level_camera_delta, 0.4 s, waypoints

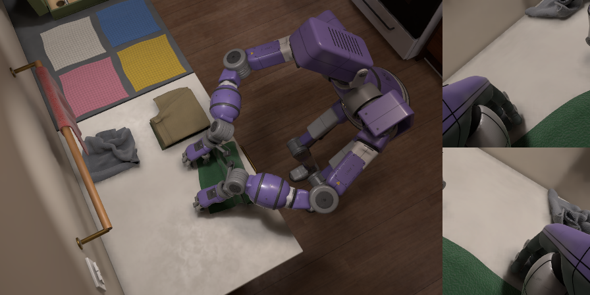R -98 1597 705, 1 100 -3, -97 0 -25, 40, tips 15 19 124, 21 74 125, 4 75 125, -13 75 122. L -56 1594 547, -1 100 3, 97 0 24, 40, tips 15 -19 124, 21 -74 125, 4 -74 125, -12 -75 121. Base. Camera 2415, 0 90 44, 100 0 0

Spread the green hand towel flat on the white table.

R500502500500500500501t500500500i500500500m500500500r500500500 L499505499500500500499t500500500i500501500 B500500500
